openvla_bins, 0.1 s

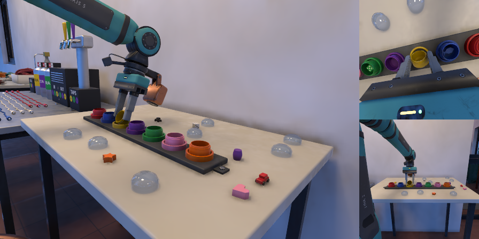R -170 -14 648, -27 96 -2, -71 -19 68, 42. Camera 191, 4 -97 -23

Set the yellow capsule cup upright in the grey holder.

128 128 128 128 128 128 92
